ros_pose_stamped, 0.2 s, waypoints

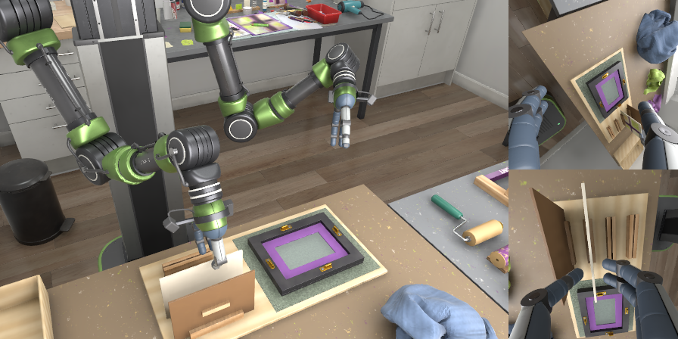R 585 67 158, -5 0 -100, -99 -9 5, 27, tips 0 -23 145, 12 21 146, -12 21 146. L 365 491 204, 48 -22 -85, 77 -36 53, 126, tips 0 75 145, 12 -74 147, -12 -74 147. Base. Camera 1157 -65 809, -75 29 -60, 35 94 1
right_pose: {position: {x: 0.5849, y: 0.0675, z: 0.1575}, orientation: {x: 0.739, y: -0.673, z: -0.019, w: 0.019}}
right_gripper: {position: 0.0269}
right_thumb: {thumb_x: 0.0000, thumb_y: -0.0227, thumb_z: 0.1450}
right_index: {index_x: 0.0115, index_y: 0.0212, index_z: 0.1464}
right_middle: {middle_x: -0.0115, middle_y: 0.0215, middle_z: 0.1463}
left_pose: {position: {x: 0.3650, y: 0.4906, z: 0.2041}, orientation: {x: 0.811, y: 0.517, z: 0.148, w: 0.231}}
left_gripper: {position: 0.1261}
left_thumb: {thumb_x: 0.0000, thumb_y: 0.0752, thumb_z: 0.1454}
left_index: {index_x: 0.0115, index_y: -0.0741, index_z: 0.1465}
left_middle: {middle_x: -0.0115, middle_y: -0.0741, middle_z: 0.1465}
base: {forward: 0.0000, left: 0.0000, turn_left: 0.000}

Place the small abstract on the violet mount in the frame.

right_pose: {position: {x: 0.5861, y: 0.0674, z: 0.1384}, orientation: {x: 0.739, y: -0.673, z: -0.019, w: 0.018}}
right_gripper: {position: 0.0202}
right_thumb: {thumb_x: 0.0000, thumb_y: -0.0190, thumb_z: 0.1450}
right_index: {index_x: 0.0115, index_y: 0.0173, index_z: 0.1464}
right_middle: {middle_x: -0.0115, middle_y: 0.0175, middle_z: 0.1463}
left_pose: {position: {x: 0.3651, y: 0.4905, z: 0.2039}, orientation: {x: 0.811, y: 0.517, z: 0.148, w: 0.231}}
base: {forward: 0.0001, left: 0.0001, turn_left: 0.000}
